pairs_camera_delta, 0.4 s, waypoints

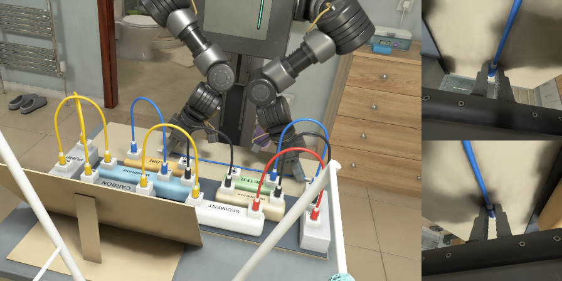R -127 28 1116, -54 67 52, -18 51 -84, 13. L 251 97 1065, 42 82 38, 22 -50 84, 13. Base. Camera 648, 9 -85 -53

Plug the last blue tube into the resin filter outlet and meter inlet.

R: position x=+20 y=-40 z=-29 rotation rx=-6.6 ry=+19.0 rz=-12.4 grip=-13 | L: position x=-51 y=-53 z=-13 rotation rx=+2.9 ry=-22.9 rz=+11.0 grip=-13
